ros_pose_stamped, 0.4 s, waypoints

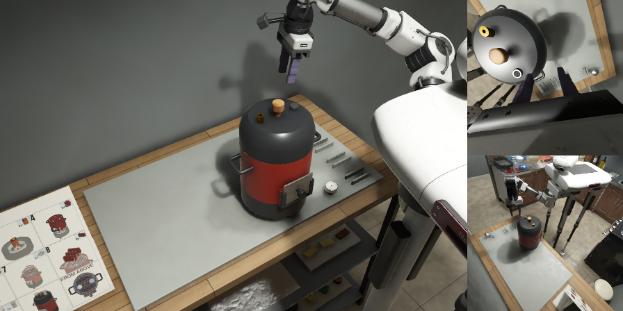R 645 172 401, 0 14 -99, 100 -2 0, 48. Base. Camera -205 546 956, 71 -18 -68, -28 -96 -3
pose: {position: {x: 0.6446, y: 0.1721, z: 0.4011}, orientation: {x: -0.712, y: -0.699, z: -0.050, w: 0.049}}
gripper: {position: 0.0481}
base: {forward: 0.0000, left: 0.0000, turn_left: 0.000}

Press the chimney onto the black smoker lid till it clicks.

pose: {position: {x: 0.7244, y: 0.1188, z: 0.3476}, orientation: {x: -0.710, y: -0.704, z: 0.004, w: -0.004}}
gripper: {position: 0.0592}
base: {forward: -0.0002, left: 0.0000, turn_left: 0.000}
